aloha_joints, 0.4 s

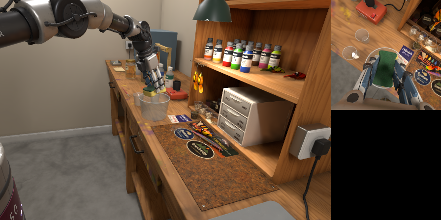R joints -41 69 34 -7 54 -158, 626 487 150, 36 18 -92, 39 -92 -3, 45. Torso joints 151. Camera 338 -399 432, 33 85 -40, 94 -34 6
[-0.718, 1.206, 0.597, -0.125, 0.940, -2.766, 0.38, 0.151]

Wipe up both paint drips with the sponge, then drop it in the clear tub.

[-0.719, 1.310, 0.616, -0.139, 0.821, -2.745, 0.36, 0.151]
